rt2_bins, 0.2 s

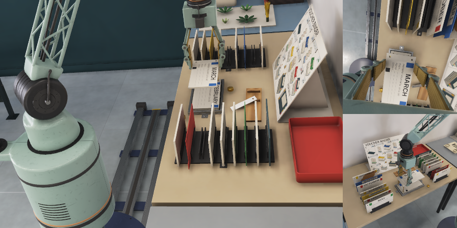R 430 -493 125, -1 0 -100, 2 -100 0, 104. Camera -1107 -678 942, 81 19 -56, 13 -98 -13

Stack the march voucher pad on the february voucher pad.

0 128 128 121 128 127 128 122
